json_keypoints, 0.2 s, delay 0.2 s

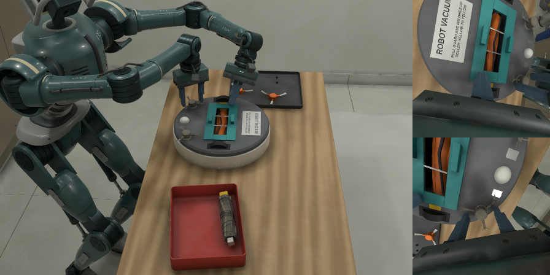R 393 158 95, 0 0 -100, -65 -76 0, 54. L 519 210 91, -13 -47 -87, -92 -27 28, 0. Base. Camera 1050 -1088 1036, -35 71 -62, 91 42 -3
{"right": {"points": [392.9, 158.9, 214.9, 417.4, 186.8, 94.9, 369.4, 129.9, 95.0]}, "left": {"points": [534.3, 266.1, 196.1, 509.9, 207.0, 94.1, 528.3, 212.4, 88.5]}, "base": [0.0, 0.0, 0.000]}

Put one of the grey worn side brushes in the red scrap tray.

{"right": {"points": [392.8, 159.3, 214.9, 414.9, 184.2, 94.9, 372.0, 133.5, 94.9]}, "left": {"points": [533.9, 266.7, 177.8, 509.4, 207.8, 75.6, 527.8, 213.2, 70.0]}, "base": [0.0, -0.1, 0.000]}
